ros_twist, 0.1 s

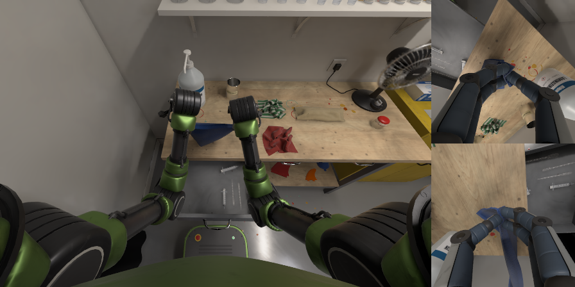R 561 -94 1111, 15 -2 -99, -98 11 -15, 0, tips 0 -9 144, 12 5 144, -12 4 145. L 563 142 1141, 17 10 -98, 86 47 19, 0, tips 0 14 144, 12 1 145, -12 1 146. Base. Head 0 58. Camera 103 0 1697, 53 0 -85, 0 -100 0

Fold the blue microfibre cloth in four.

right_twist: {linear: {x: -0.001, y: -0.046, z: 0.101}, angular: {x: 0.02, y: -0.14, z: -0.09}}
right_gripper: {position: 0.000}
right_thumb: {thumb_x: 0.000, thumb_y: 0.000, thumb_z: 0.000}
right_index: {index_x: 0.000, index_y: 0.000, index_z: 0.000}
right_middle: {middle_x: 0.000, middle_y: 0.000, middle_z: 0.000}
left_twist: {linear: {x: -0.022, y: -0.022, z: 0.075}, angular: {x: 0.06, y: -0.16, z: 0.08}}
left_gripper: {position: 0.000}
left_thumb: {thumb_x: 0.000, thumb_y: 0.000, thumb_z: 0.000}
left_index: {index_x: 0.000, index_y: 0.000, index_z: 0.000}
left_middle: {middle_x: 0.000, middle_y: 0.000, middle_z: 0.000}
cmd_vel: {linear: {x: 0.000, y: 0.000}, angular: {z: 0.00}}
head: {pan: 0.00, tilt: 0.00}
